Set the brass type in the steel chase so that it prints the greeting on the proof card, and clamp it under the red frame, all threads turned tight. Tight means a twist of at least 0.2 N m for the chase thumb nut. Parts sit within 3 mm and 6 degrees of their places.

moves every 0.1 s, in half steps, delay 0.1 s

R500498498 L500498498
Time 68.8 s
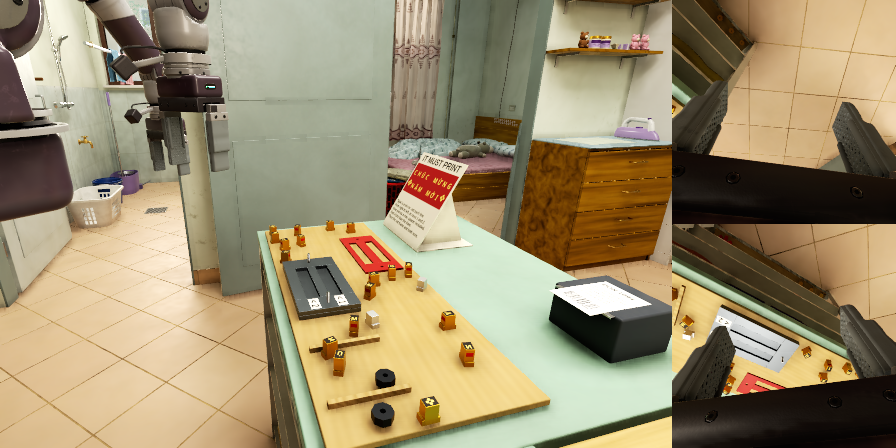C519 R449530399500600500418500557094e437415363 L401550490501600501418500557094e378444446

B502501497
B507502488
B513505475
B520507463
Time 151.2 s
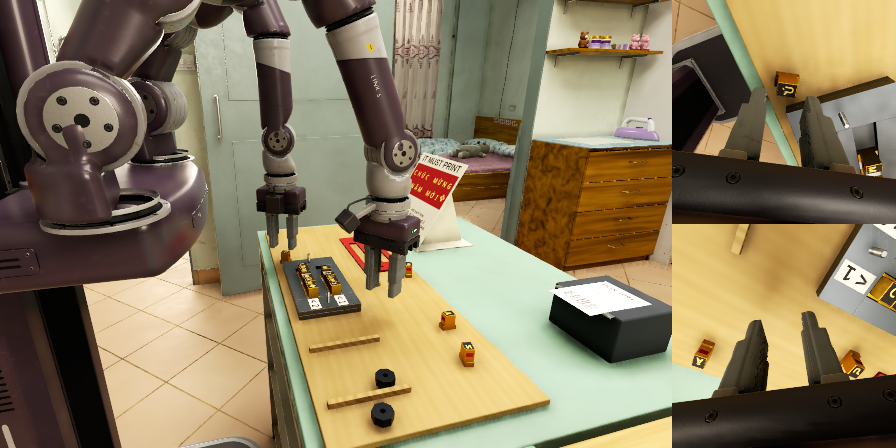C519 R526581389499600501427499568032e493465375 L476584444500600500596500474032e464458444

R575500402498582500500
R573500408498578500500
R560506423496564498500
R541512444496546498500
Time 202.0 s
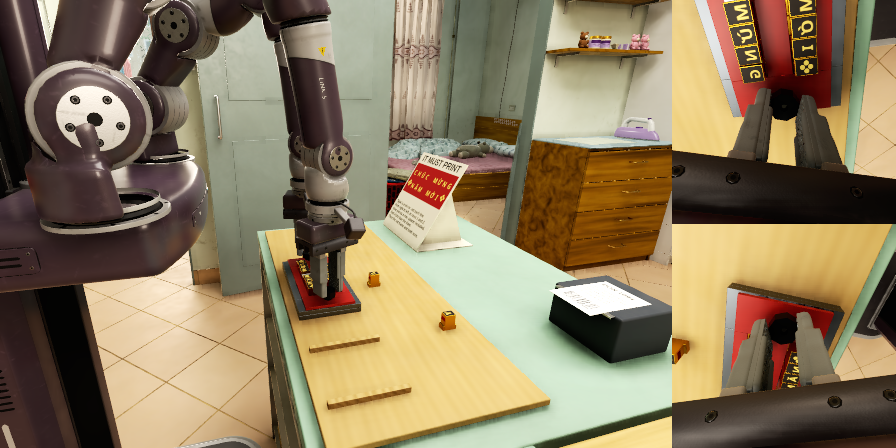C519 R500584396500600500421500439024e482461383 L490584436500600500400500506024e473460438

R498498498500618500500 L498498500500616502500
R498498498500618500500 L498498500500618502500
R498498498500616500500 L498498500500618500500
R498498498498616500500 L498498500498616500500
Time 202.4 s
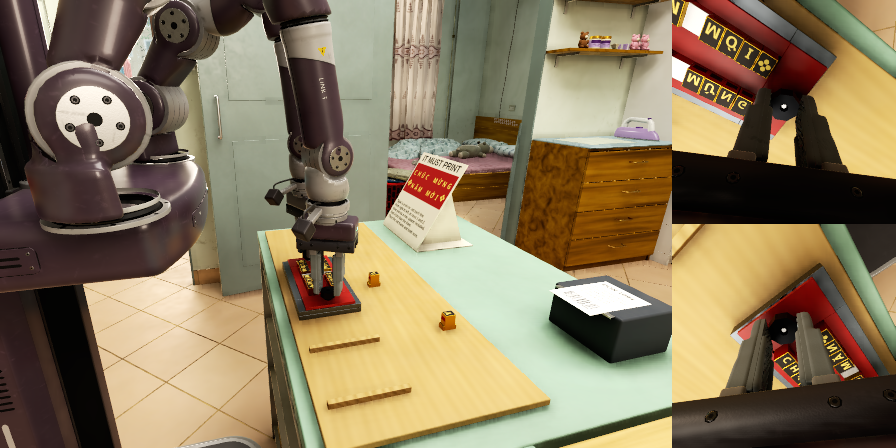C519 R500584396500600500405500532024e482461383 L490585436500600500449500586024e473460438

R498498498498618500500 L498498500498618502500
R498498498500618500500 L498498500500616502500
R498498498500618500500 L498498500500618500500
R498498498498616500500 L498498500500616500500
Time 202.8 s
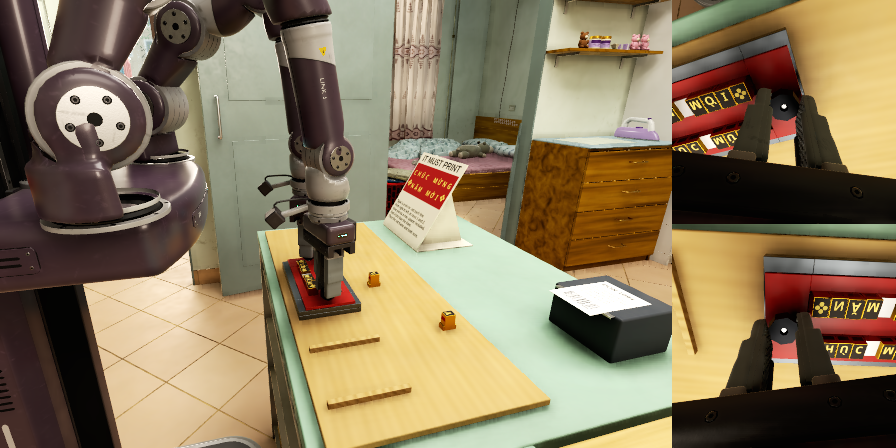C519 R500584396500600500454500589024e482461383 L490585436500600500524500597024e473460438

R498498498498618498500 L498498500500618500500
R498498498498618498500 L498498500498618500500
R498498498500616500500 L498498500498616500500
R498498498500616500500 L498498500500616500500
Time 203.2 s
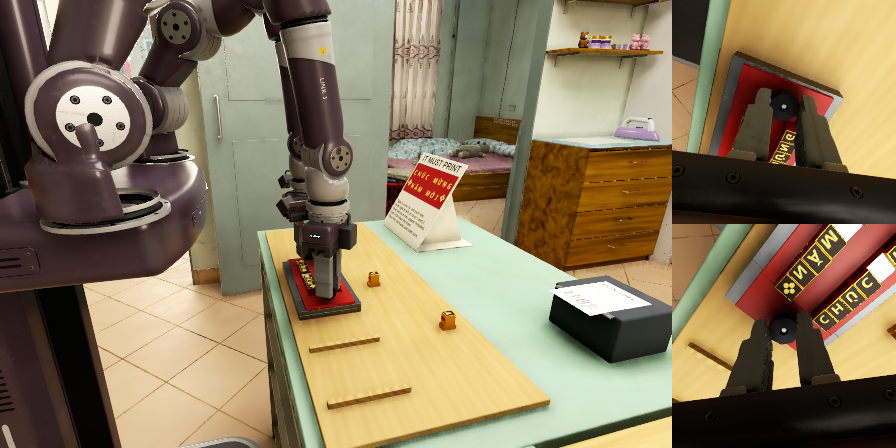C519 R500584396500600500549500587024e482461383 L490585436500600500594500534024e473460438

R498498498500618500500 L498498500500618500500
R498498498498618498500 L498498500500618500500
R498498498498618500500 L498498500500618500500
R498498500500616500500 L498498500500616502500
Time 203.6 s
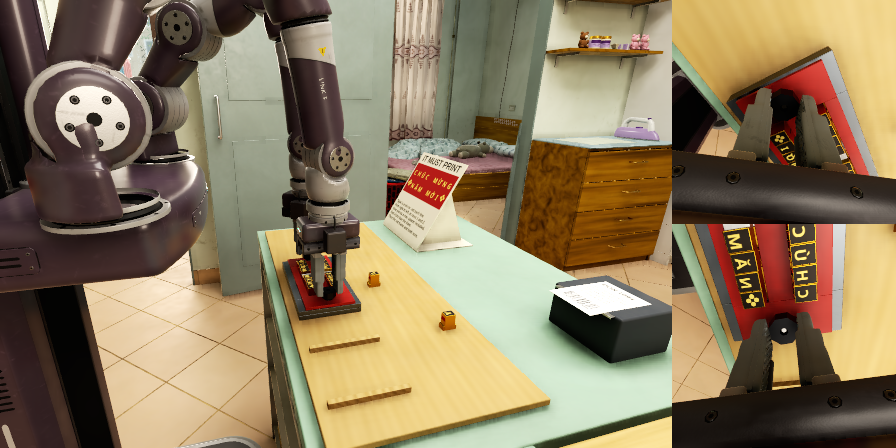C519 R500584396500600501595500530024e482461383 L490585436500600500592500460024e473460438

R498498500500608498500 L498498500500606502500
R498498498498590500510 L498498500498590500510
R498498498498554500509 L498498500498554500509
hold
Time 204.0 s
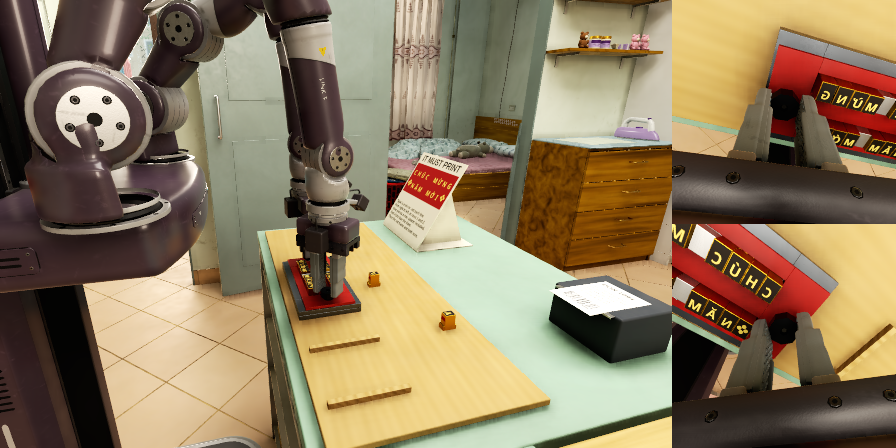C519 R500584396499600500583501444032e482461383 L490585436500600500526500403026e474460438

L498498498500502500500
R500498500500492500500 L498498498500494500500
R500496500500462500500 L498496500500462500500
R498494500502426500500 L500494500502426500500
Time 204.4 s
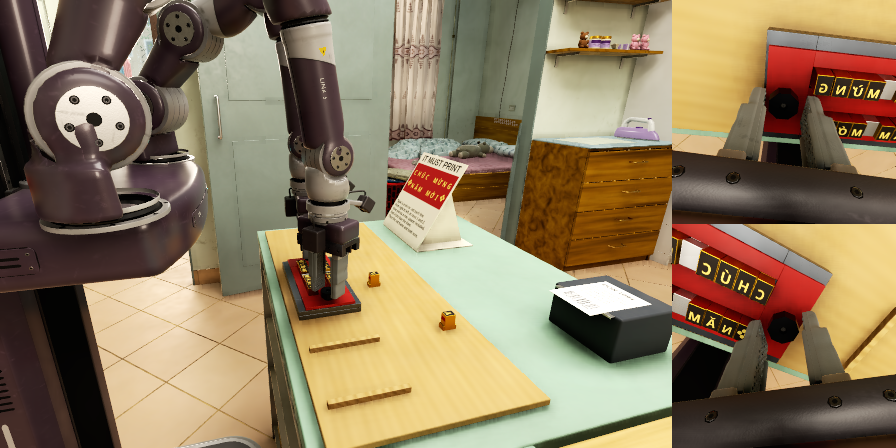C519 R500584395500600500579500439033e482461383 L490585436500600500519500402033e474460438

R498496500502400500500 L498496500502400500500
R498498500500388500500 L498498500502388498500
R498498500500384500500 L498498500502382498500
R498498500500384500500 L500498500500384500500
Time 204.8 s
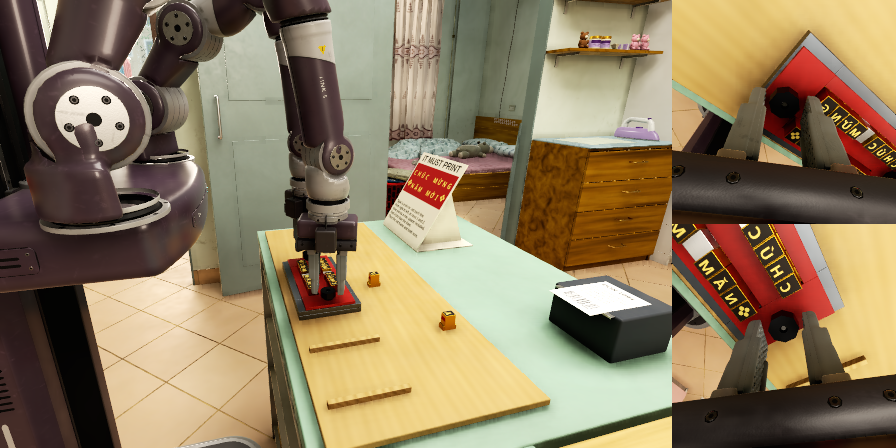C519 R500583395500600500600500491033e482461383 L490584436500600500569500428033e473459438

R500498500500382500500 L498500500500382500500
R500500500500384500500 L498500500502384500500
R498500500500384502500 L498498500502384500500
R498498500500382502500 L498498500502382500500
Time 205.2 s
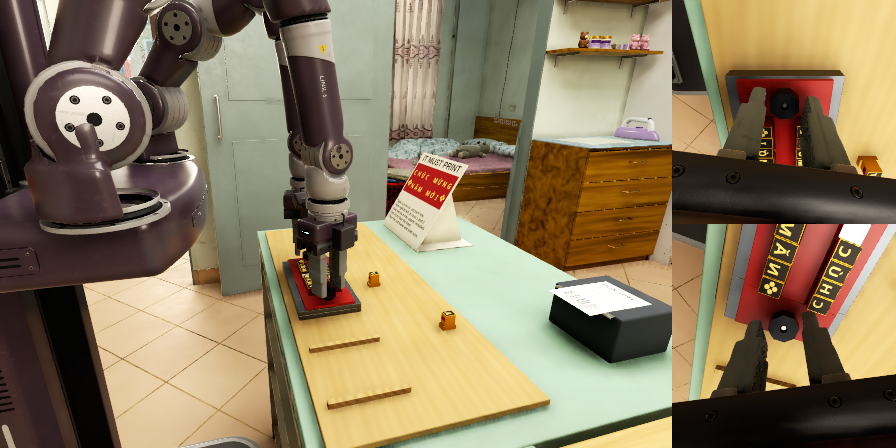C519 R500583396500600500563500578033e482461383 L490584436500600500599500517033e473459438

R498498500502382500500 L498498500500382500500
R498498500502384500500 L498498498500382498500
R498498500500382500500 L498498500502382500500
R498498500500382500500 L498498500502384500500
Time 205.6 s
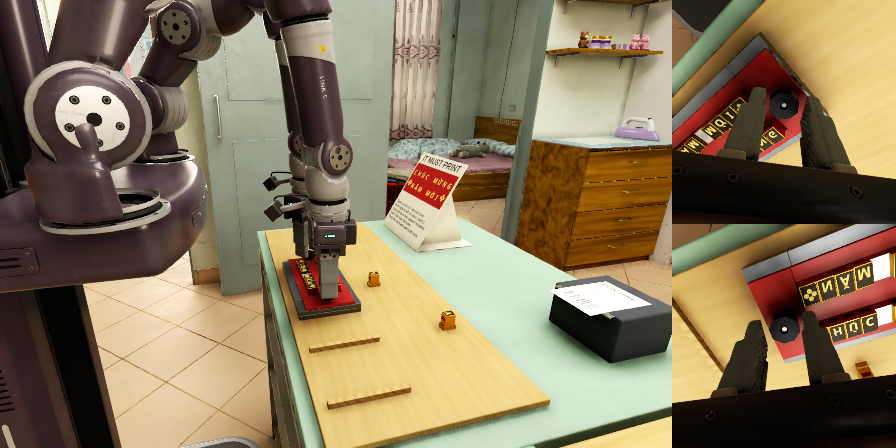C519 R500583396500600500481500598033e482461383 L490584436500600500550500587033e473459438

R498498500500384500500 L498498500500384500500
R498498500500384500500 L500498500500382498500
R498498500500384500500 L498500500502384498500
R500500498500382500500 L498500498502382500500
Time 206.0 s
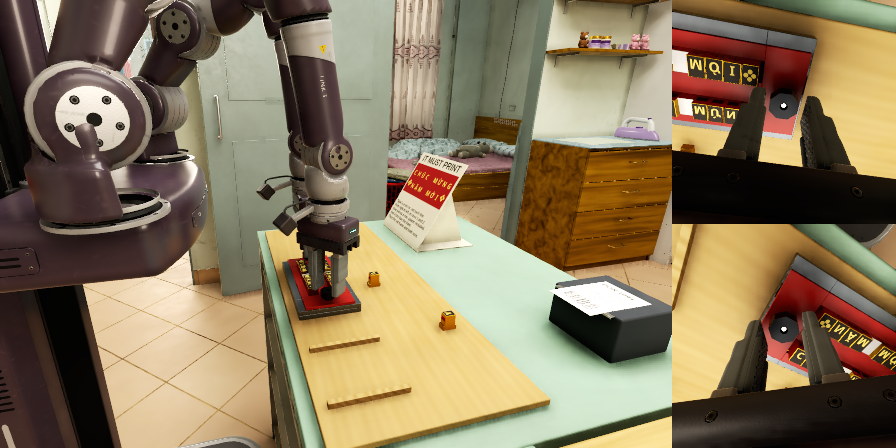C519 R500583396500600500412500548033e482461383 L490584436500600500465500594033e473459438

R500500498500382500500 L498498498500382500500
R498498500500384500500e494502498 L498498500500384498500e502500502
R498498500500382500500 L498498500502384498500
R498498500500382500500 L498498500502382500500
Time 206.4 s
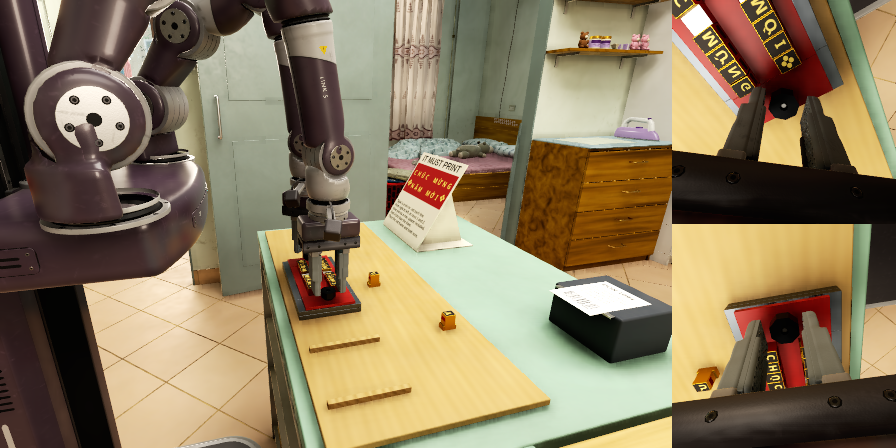C519 R500583396500600500403500474033e482461383 L490584436500600500410500543033e473459438

R498498500500384500500 L498498500500384500500
R498498500500386500500 L500500500500386498500
R498498500500394500500 L500500500502394498500
R498500500500408500500 L498498500502408500500
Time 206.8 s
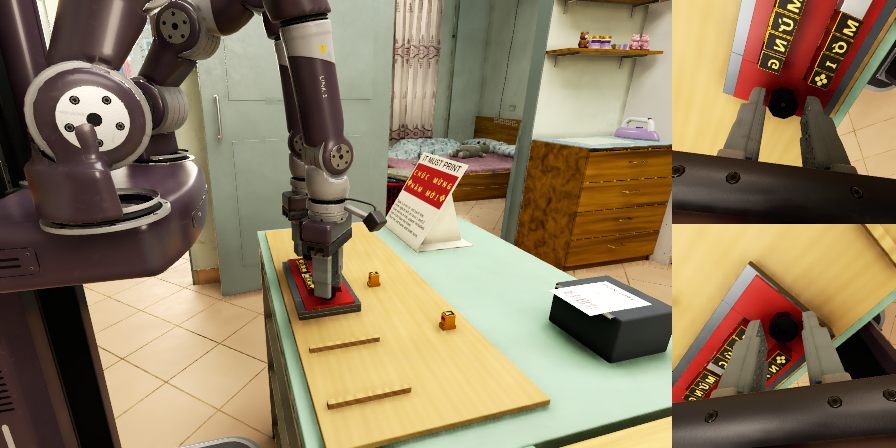C519 R500583396500600500468500405033e482461383 L490584436500600500414500450033e473460438

R498500500502446500500 L498498500500446500500
hold
R500498500500498500500 L498498500500498500500
hold
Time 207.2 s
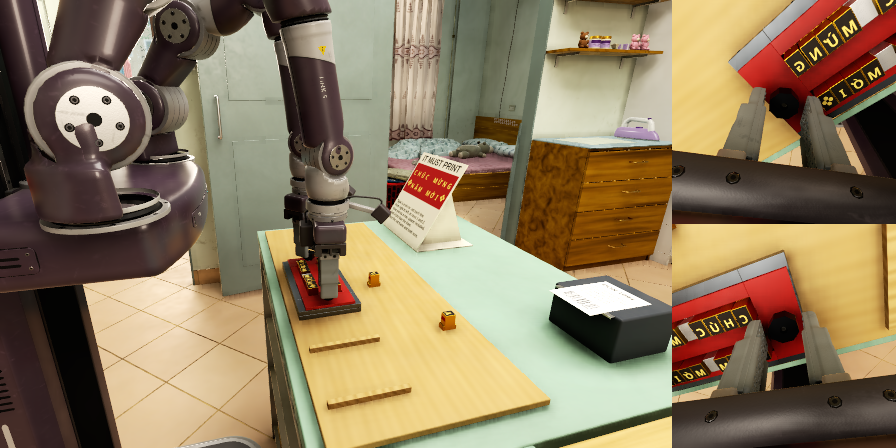C519 R500583396500600500511500401033e482461383 L490584436500600500443500418033e473460438

hold
L498502498
R498500500500500500467 L498504498500500500467
hold
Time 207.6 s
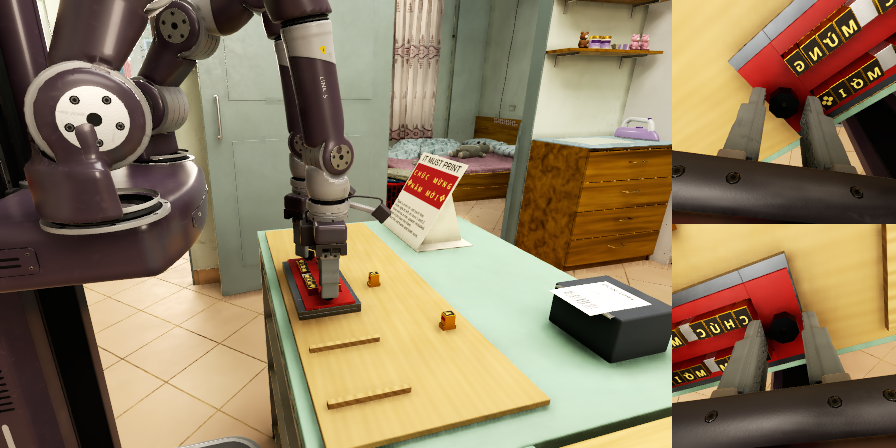C519 R500583396500600500511500401033e482461383 L490584436500600500443500418033e473460438

hold
hold
R500500500500506498500 L496500500500506500500
R500500500500538498500 L496500500500538500500
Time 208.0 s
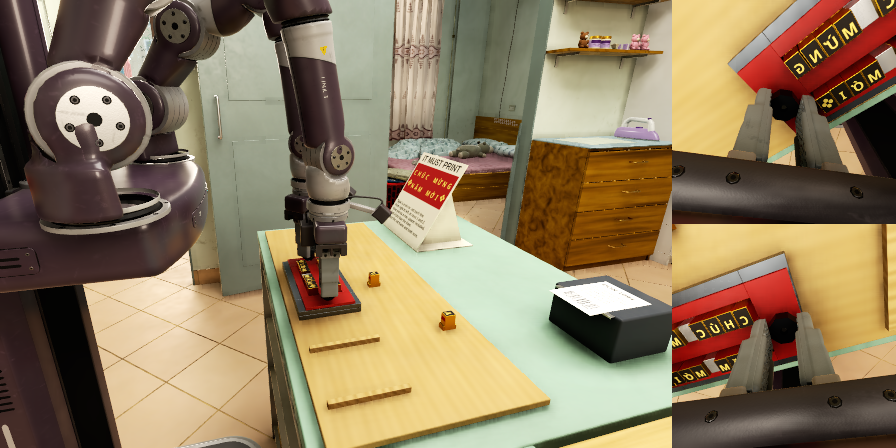C519 R500584396499600500511500401024e482461383 L490584436500600500443500418024e473460438

R498500500500574500500 L496500500500574500500
R498500500500598500500 L496500500500600500500
R500500500500612500500 L496500500498612500500
R500500500500616500500 L496500500498614502500
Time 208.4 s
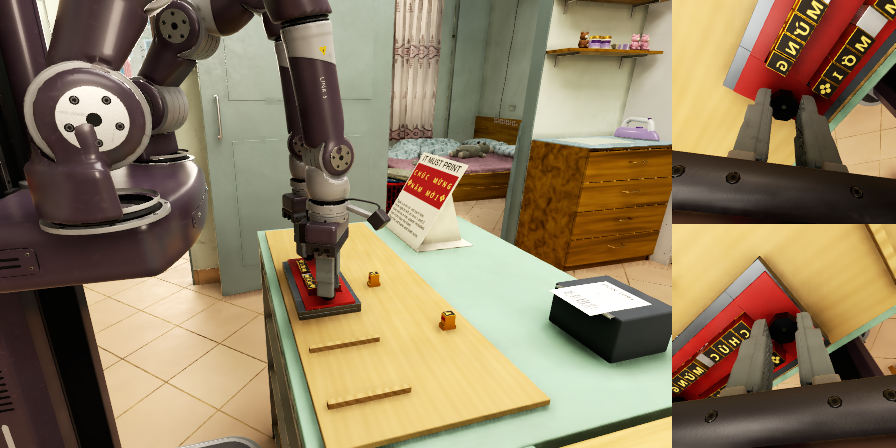C519 R500584396500600500464500407024e482461383 L490584436500600501411500454024e473460438

R500500500498618498500 L496500500500618502500
R500500500498616498500 L496500500500618502500
R500500500500618500500 L498500500500616502500
R500498500500618500500 L498500500500616502500
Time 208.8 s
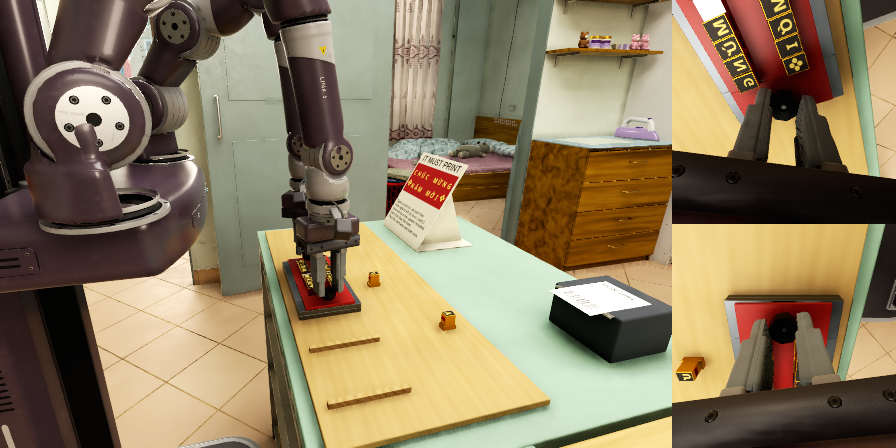C519 R500584396500600500405500468024e482461383 L490584436501600500408500538024e473460438

R500498500500616500500 L498500500498616502500
R500498500500616498500 L498500500498616502500
R500498500500618498500 L498498500500616500500
R500498500500616500500 L498498500500616500500
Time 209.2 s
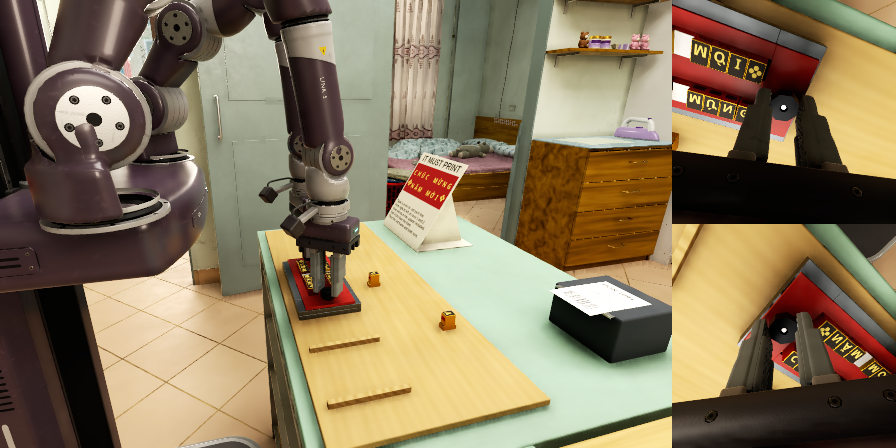C519 R500584396500600500415500552024e482461383 L490585436500600500470500595024e473460438

R500498500500618500500 L498498498500618500500
R500498500500618498500 L498498498500616500500
R500498500500618498500 L498498498498616502500
R500498500500616498500 L498498498498616502500
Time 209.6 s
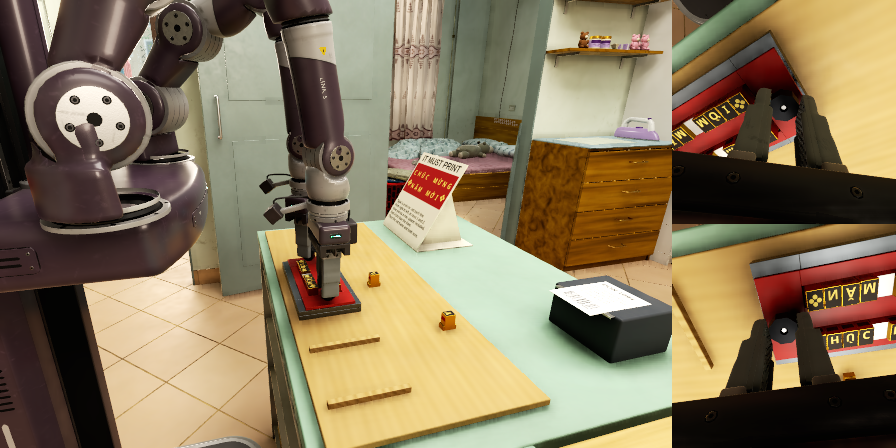C519 R500584396499600500486500599024e482461383 L490585436500600501554499584024e474460438

R500498500500616498500 L498498498498618500500
R500498500500616500500 L498498498498616500500
R500498498500618500500 L498498496500616500500
R500498498498616498500 L498498496500616500500
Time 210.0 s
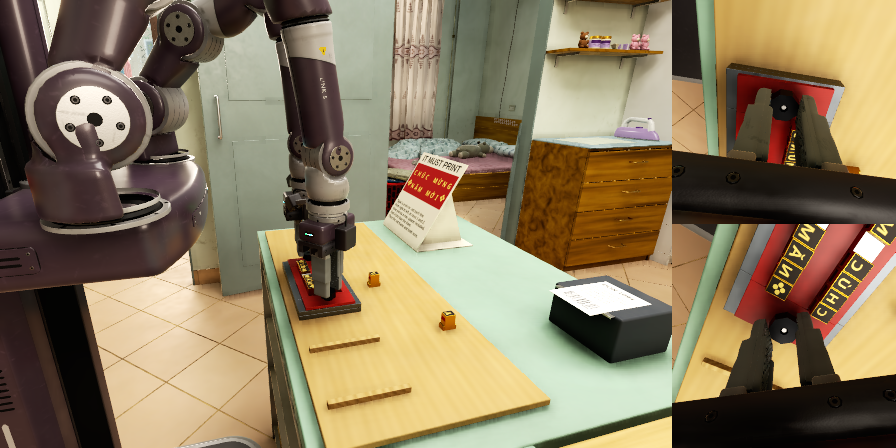C519 R500584396500600500558500581024e482461383 L490585437500600500597500523024e474460438

R500498498498618498500 L496498496498618502500
R500498498500618498500 L496498496498616502500
R500498498500616498500 L496498498498614500500
R500498498500606498500 L496498498498606500500
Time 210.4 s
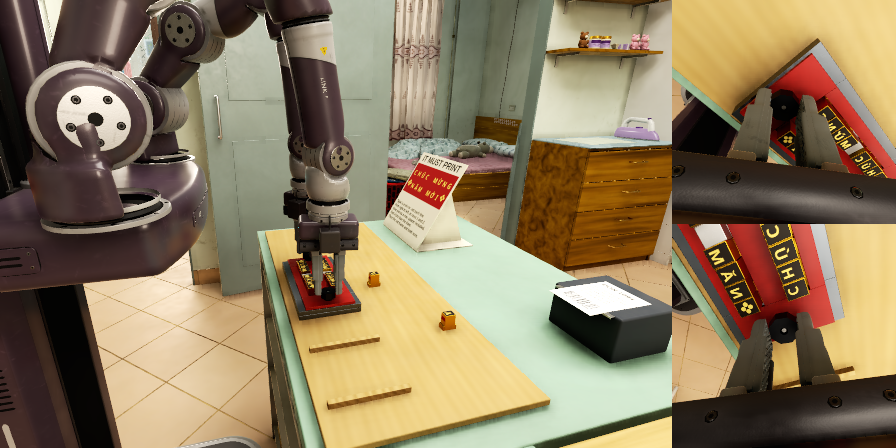C519 R500584396499600500600501497024e482461383 L490585437500600500574500432024e474460438

R500498498500590498510 L496498498500590502510
R500498498500554498509 L496498498500554502509
R498498498498520500500 L498498498
hold
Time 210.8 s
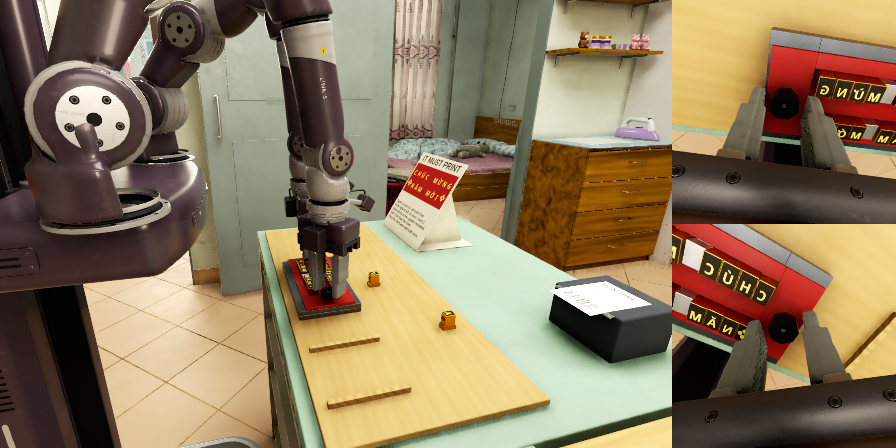C519 R501584396500600501578500438033e482461383 L490584436500600501519501402033e474460438

R498498500500494500500 L498498500500494500500
R498496500500460500500 L498496500500462498500
R498496500500426500500 L498496500500426498500
R498496500500402500500 L500496500500402500500
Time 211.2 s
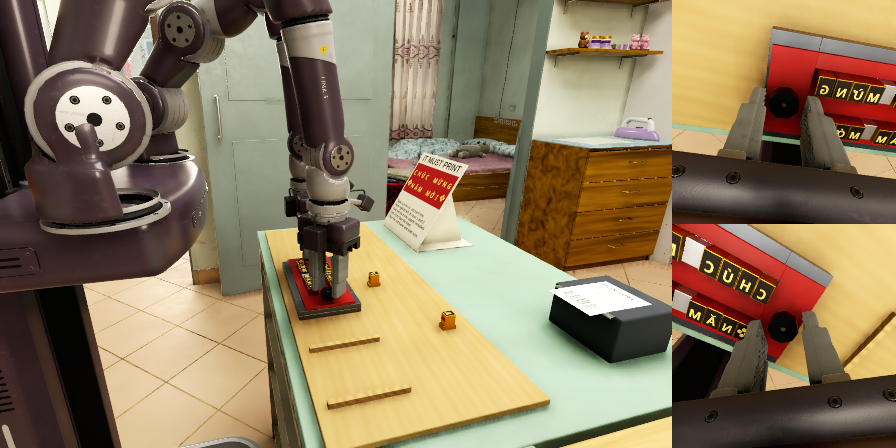C519 R500583396500600500584500446033e482461383 L490584436500600500529500404033e474459438

R500498500502388500500 L500498500502388500500
R500498500502384500500 L498498500502384500500
R498498500500384500500 L498498498502384500500
R498498500500384500500 L498498500502384500500
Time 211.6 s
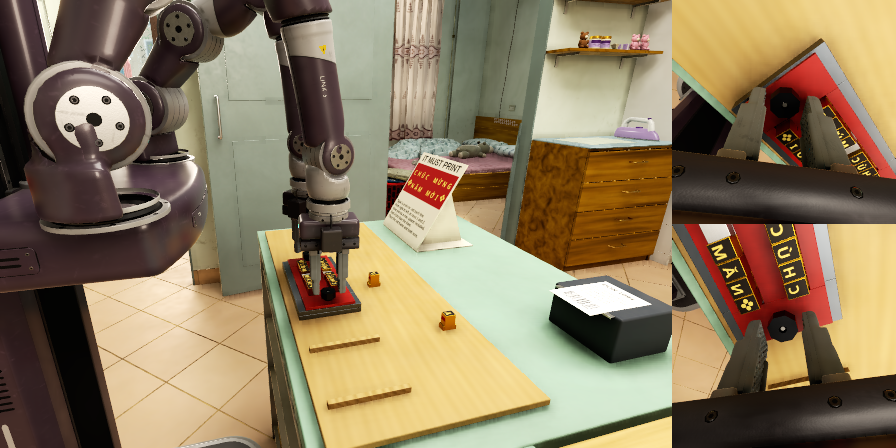C519 R501583396500600500597500523033e482461383 L490584436500600500589500455033e474459438

R498498500500384500500 L498498500500384498500
R498500500500382500500 L498498500500382498500
R498500500500384502500 L500500500502384500500
R498498500500384502500 L500500500502384500500
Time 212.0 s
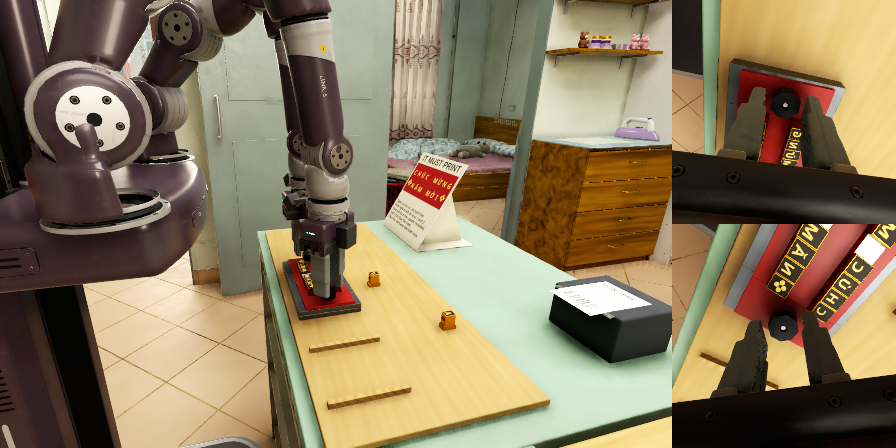C519 R501583396500600500554500584033e482461383 L490584436500600500596500529033e473459438

R500498500500384500500 L498498498500384500500
R498498498500384500500 L496498498500384500500
R496498498500384500500e496502496 L498498500502384500500e502502500
R498500500500384500500 L498498500502384500500
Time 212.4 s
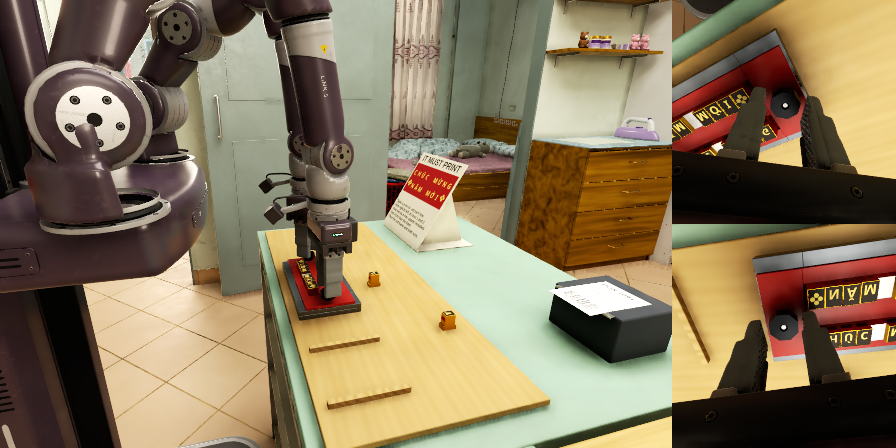C519 R501583396500600500460500592033e482461383 L490584436500600500529500596033e473459438

R500498500500384500500 L498500500500382500500
R498498500500384502500 L500500500500384498500
R498498500500382502500 L498498500502384498500
R498498500500382500500 L498498500502384500500
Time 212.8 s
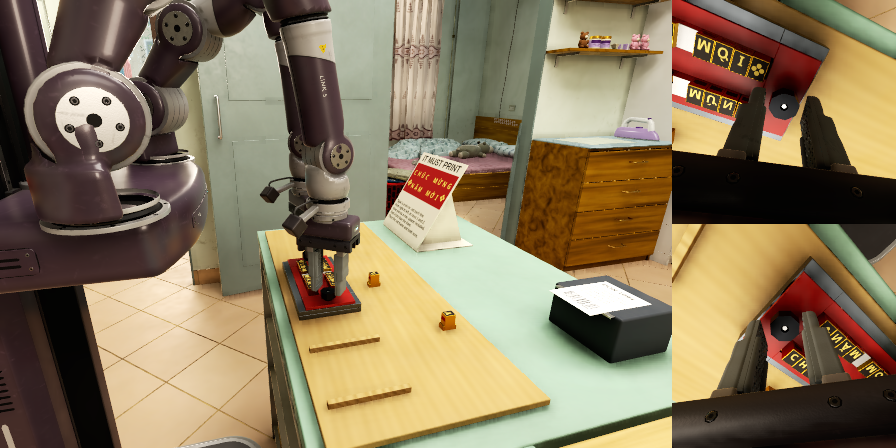C519 R500583396500600500404500529033e482461383 L490584436500600500445500584033e473460438

R498498500502384500500 L498498500500384500500
R500498500502382500500 L498498500500382498500
R500500500500384500500 L498498500502382498500
R498500500500384500500 L498500500502382500500
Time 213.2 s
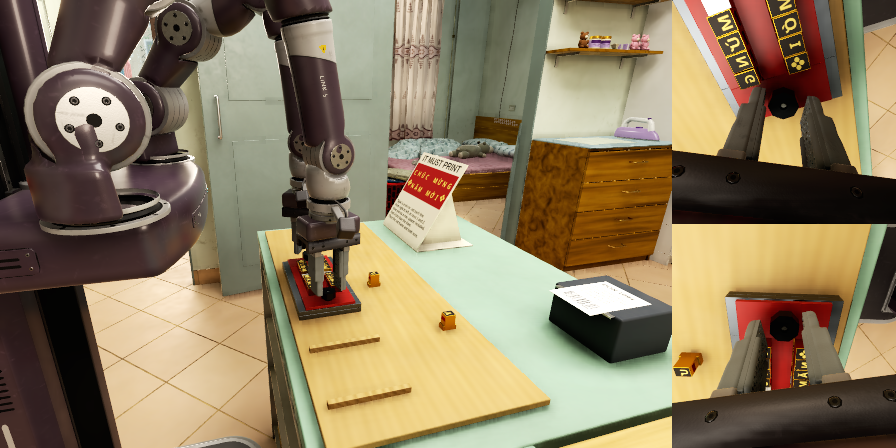C519 R500583396499600500417500445033e482461383 L490584436500600500401500512033e473459438

R498498500500384500500 L498498500500386500500
R498498498502394500500 L498498500500394500500
R498498498502410500500 L498498500502410498500
R498498500500446500500 L500498498502446498500
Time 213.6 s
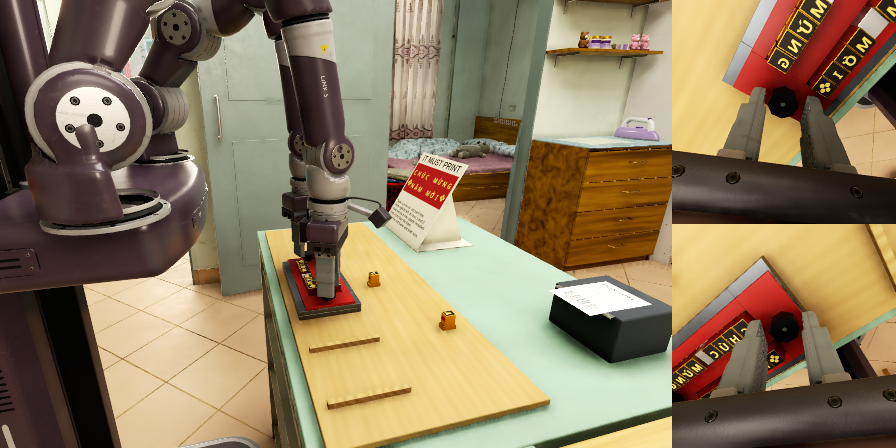C519 R501583396499600500486500401033e482461383 L490584436500600500425499433033e473459438

L500498498500482500500
hold
hold
R498502500 L498500500
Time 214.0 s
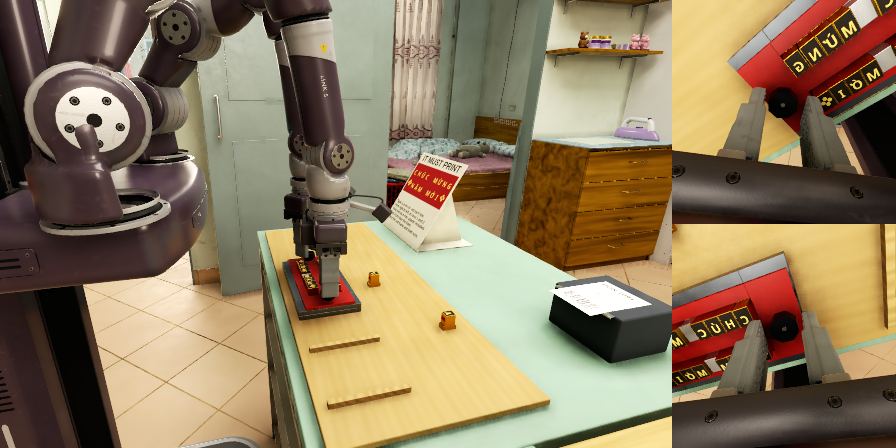C519 R500583396500600500510500401033e482461383 L490584436500600500444500417033e473460438

R496504500500500500467 L498502500500500500467
R498504500 L498502500
hold
hold
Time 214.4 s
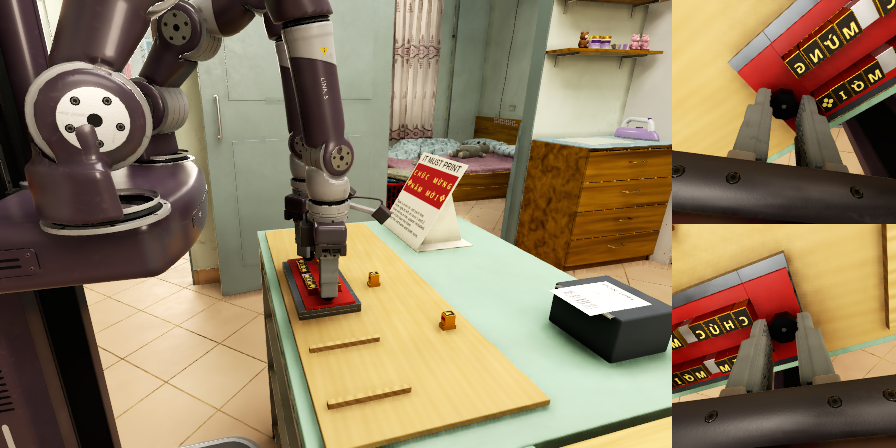C519 R500584396499600499510500401024e482461384 L490584436500600500444500417024e473460438

R498500500500506498500 L498500500500508500500
R498500500500538498500 L498500500500538500500
R498500500500574500500 L498500500500574500500
R498500500500600500500 L498500500500600500500
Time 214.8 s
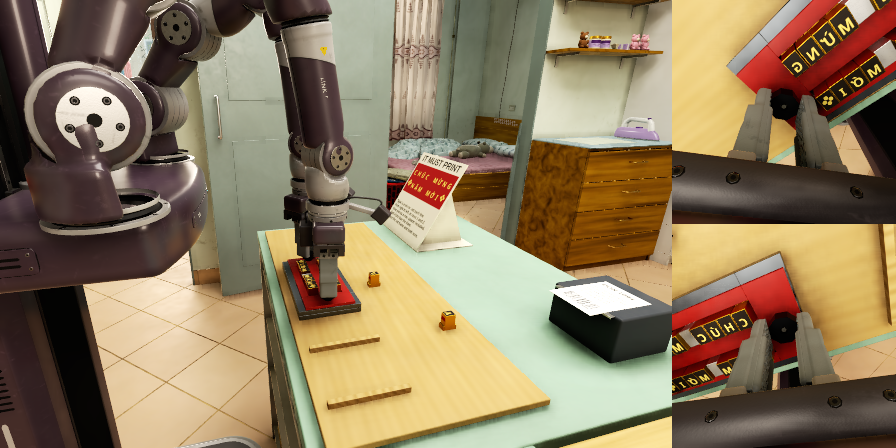C519 R500584396500600500505500400024e482461384 L490584436500600500439500421024e473460438

R498500500500612500500 L498500500498612500500
R498500500500616500500 L498500500498616500500
R498500500500616500500 L498500500498616502500
R498500500498618500500 L498500500500618502500
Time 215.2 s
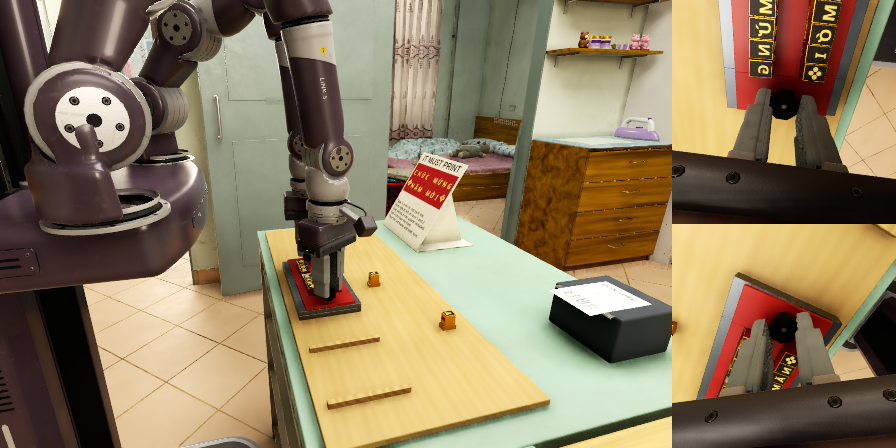C519 R500584396500600500428500431024e482461383 L490584436500600500400500494024e473460438

R498500500498618500500 L498500500500618500500
R498500500500618500500 L498500500498618500500
R498500500500618498500 L498500500498618502500
R498500500500618498500 L498500500500618500500
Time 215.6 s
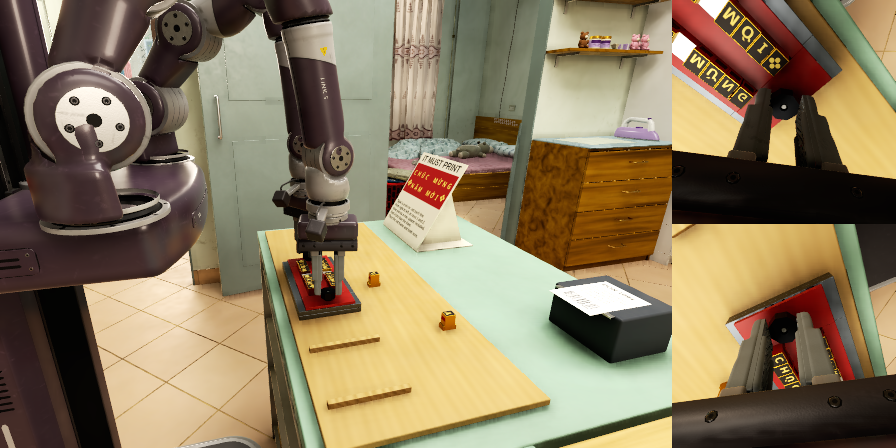C519 R500584396500600500401500511024e483461383 L490585436500600500432500573024e473460438

R498500500500618500500 L498500500500618500500
R498500500500616500500 L498500500500616500500
R498500500500616500500 L498500500498616502500
R498500500500618500500 L498500500498618502500
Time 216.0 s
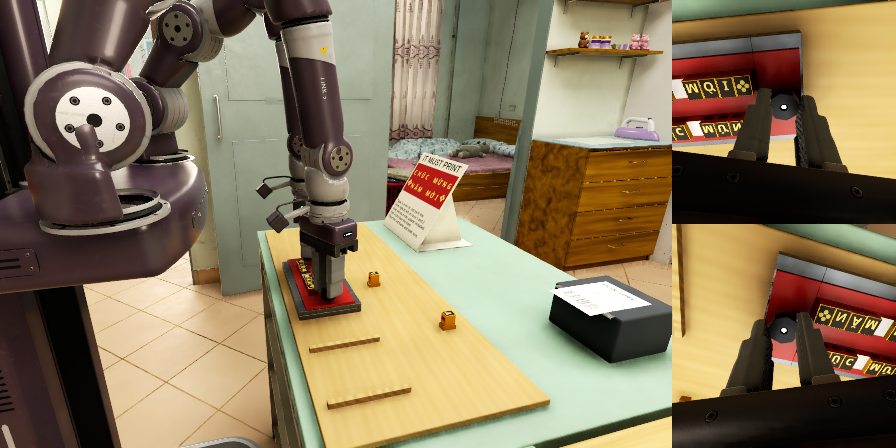C519 R500584396500600500436500577024e482461384 L490585436500600500502500600024e474460438

R498500500500616500500 L498500498498616500500
R498500500500616500500 L498500498500616500500
R498500500500618500500 L498500498498618500500
R498498500500616500500 L498500498498616500500
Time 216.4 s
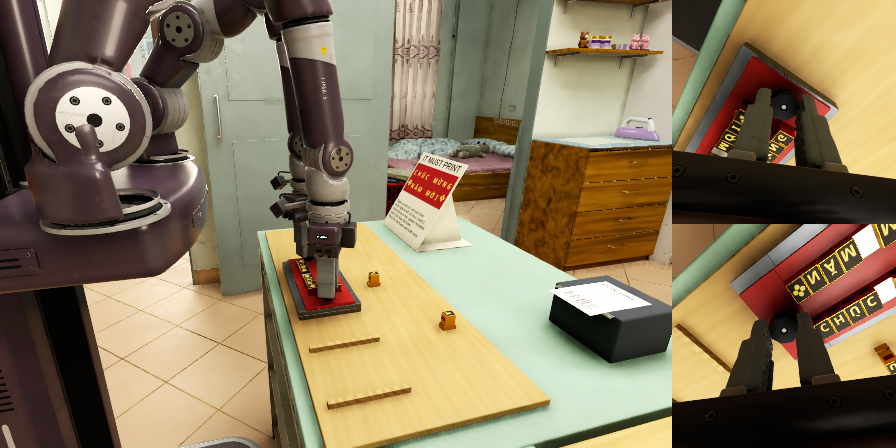C519 R500584396500600500529500596024e483461383 L490585436500600501584500554024e474460438

R498498500498616500500 L498498498498616500500
R498498500498616500500 L498498498500616500500
R498498500500618498500 L498498498500618500500
R498498500500618498500 L498498498498618500500
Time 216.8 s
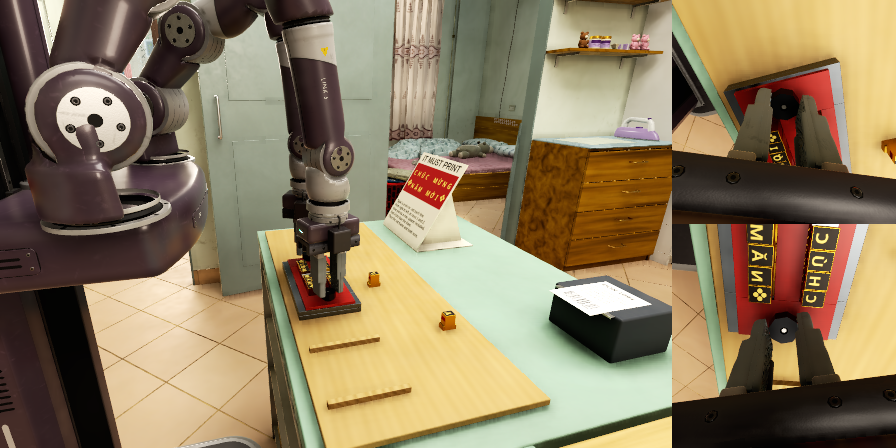C519 R500584396499600500592501540024e483461384 L490585436500600500595500470024e474460438

R498498500500616498500 L498498498498616502500
R498498500500606498500 L498498498498606502500
R498498500500590500510 L498498498498590500510
R498498500500554500509 L498498500500554500509
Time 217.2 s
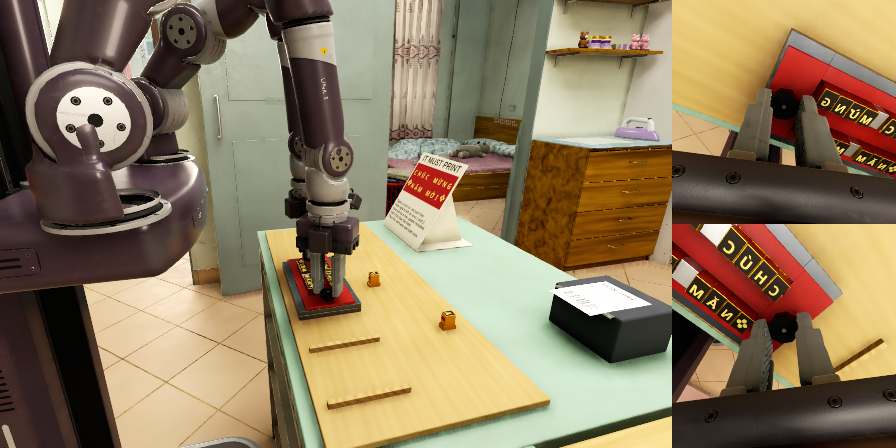C519 R500584396500600500590500457024e483461384 L490585436499600500541500409024e474460438

L498498500500520500500
hold
R500498500500494500500 L498500500500492500500
R500498500500464500500 L498498500500460498500
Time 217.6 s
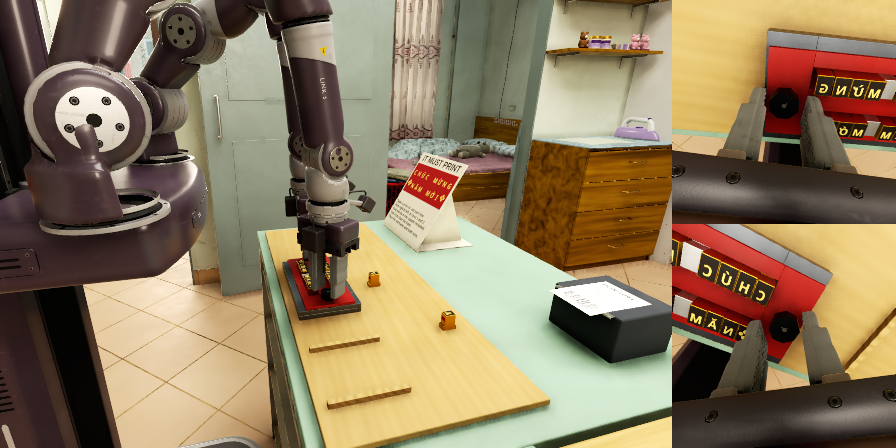C519 R500584396500600500578500437033e483461383 L490585436500600500517500401033e474460438

R498496500500430500500 L498494498500426498500
R498496500500408500500 L498494500500402500500
R498496500500396500500 L498498500502388500500
R498498500500394500500 L500500500502386500500
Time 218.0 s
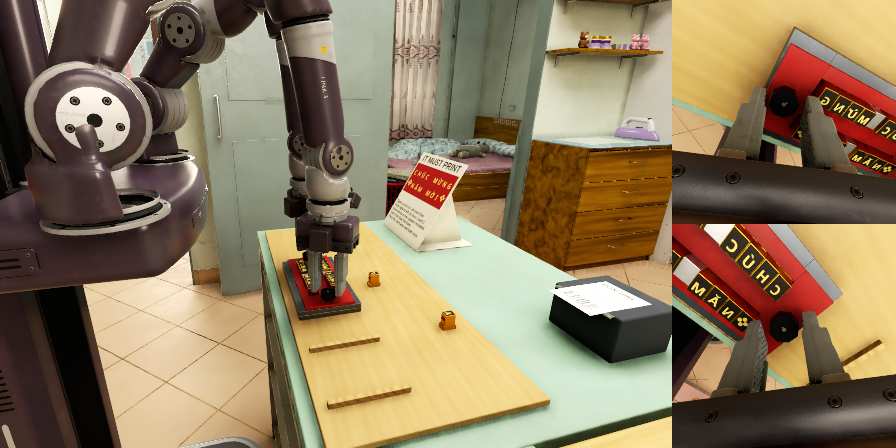C519 R500583396500600500597500477033e482461383 L490584436500600500561500421033e474459438

R498500498502392500500 L500500500502384500500
R498500498502392500500 L498498500502382500500
R498498500500392500500 L496498500500382498500
R498498500500392500500 L498498500500384498500
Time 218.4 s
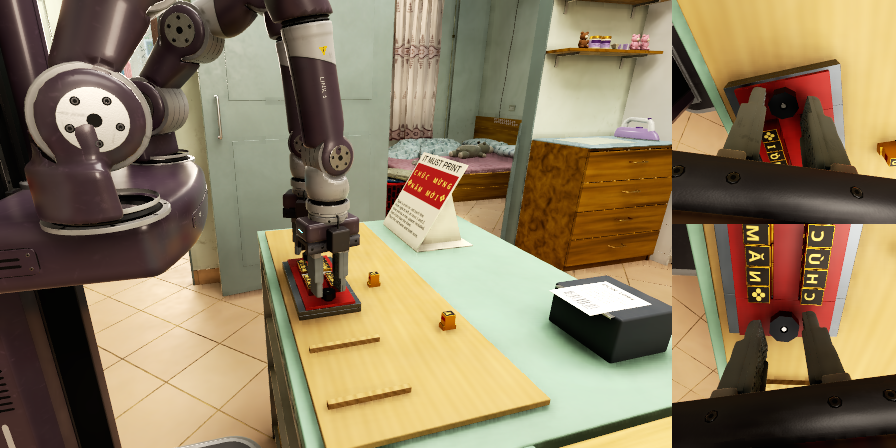C519 R500584396500600500584500555033e482461383 L490584436500600500600500496033e474459438

R500498500500390500500 L498498500502384500500
R500498500500392500500 L498498500502384500500
R498498500500392502500 L498500498500384500500
R496500500500392502500 L498500498500384500500
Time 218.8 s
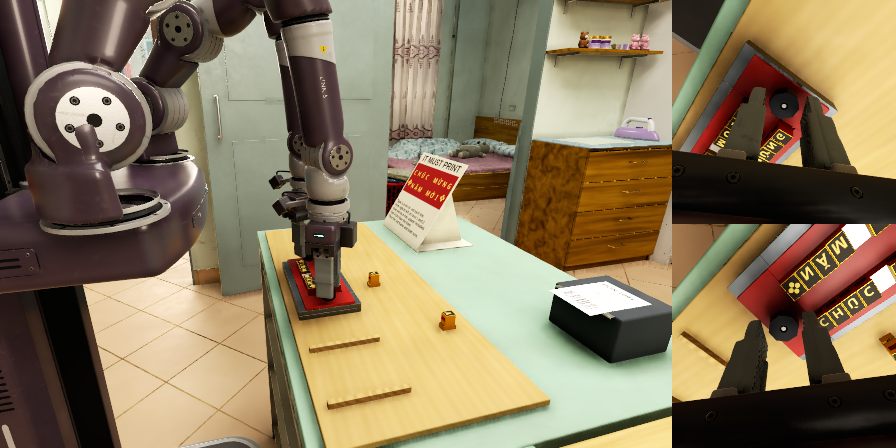C519 R501583396500600500518500598033e482461383 L490584436500600501567500574033e473459438

R498500500500390500500 L500498500502382500500
R500498500500390500500 L500498500502382500500
R498498500500390500500e494502496 L498498500500382498500e502502500
R498498500500392500500 L498498500500384498500
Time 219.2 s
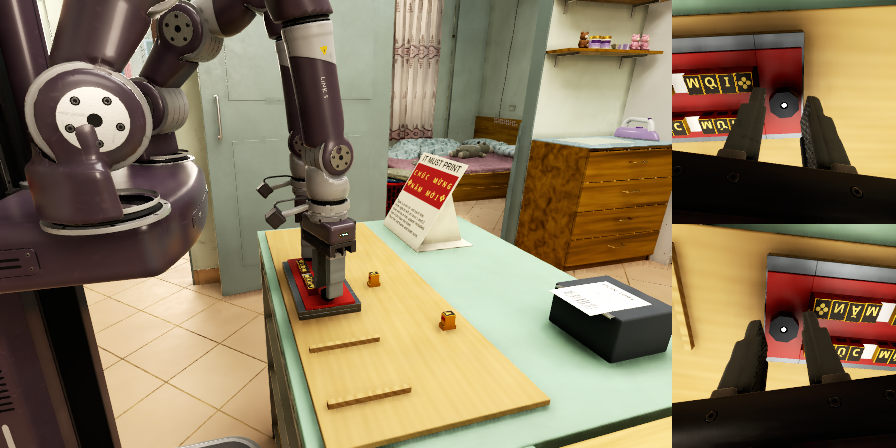C519 R500583396500600500441500580033e483461384 L490584436499600500486500599033e473460438

R498498500500392500500 L498498500502384500500
R498498500500392500500 L498498500502384500500
R500500498500390500500 L498500500500382500500
R500498498502392500500 L498500500500382498500
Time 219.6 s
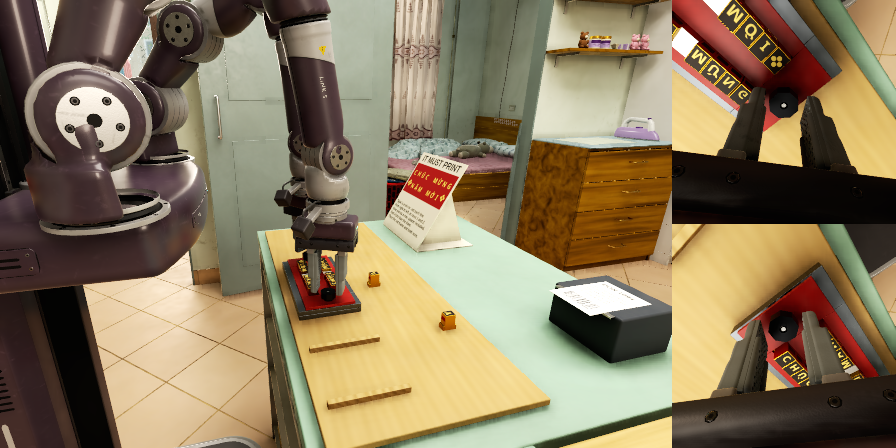C519 R500583396500600500401500512033e482461383 L490584436500600501415499553033e474459438

R498498500502394500500 L498498500502384498500
R498498500500400500500 L498498498502384500500
R498498500500416500500 L498498498500386500500
R498498500500450500500 L498498500500394498500
